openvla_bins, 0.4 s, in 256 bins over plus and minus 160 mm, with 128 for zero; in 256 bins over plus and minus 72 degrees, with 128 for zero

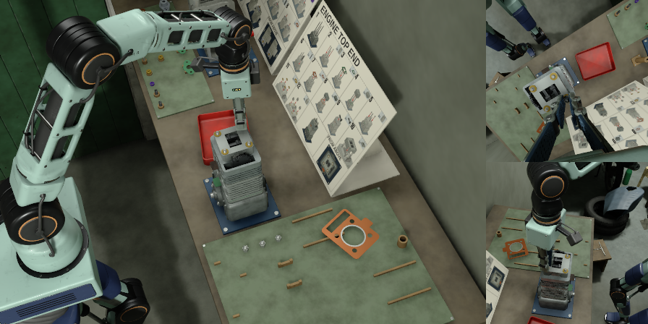R -5 -98 1589, 7 60 80, -6 -80 60, 12. Base. Camera 1469, -7 -60 -80

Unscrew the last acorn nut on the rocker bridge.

128 128 128 126 109 102 50 128 128 128
